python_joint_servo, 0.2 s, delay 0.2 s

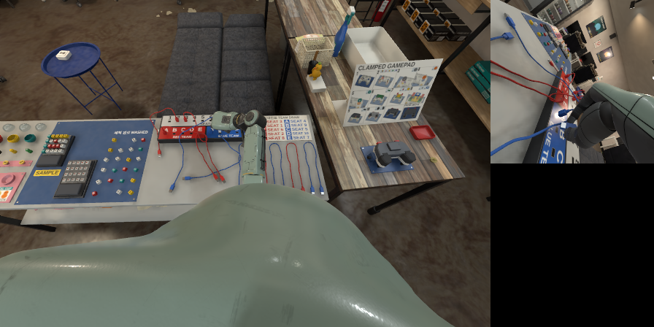R joints -10 21 77 52 -72 -98, 657 273 81, 41 29 -87, -11 96 26, 1, tips 18 41 149, 22 70 150, 9 53 78, -13 52 68. Torso joints 630. Base. Camera 93 14 861, 45 11 -88, 23 -97 0
arm.servo_j([-0.172, 0.363, 1.343, 0.911, -1.251, -1.708])
arm.gripper.move(0.001)
arm.move_thumb(0.018, 0.041, 0.149)
arm.move_index(0.022, 0.070, 0.150)
arm.move_middle(0.009, 0.053, 0.078)
arm.move_ring(-0.013, 0.052, 0.068)
torso.move(0.630)
base.move(0.000, 0.000, 0.000)

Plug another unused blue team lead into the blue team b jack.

arm.servo_j([-0.173, 0.361, 1.305, 0.922, -1.222, -1.762])
arm.gripper.move(0.000)
arm.move_thumb(0.020, 0.049, 0.147)
arm.move_index(0.023, 0.063, 0.148)
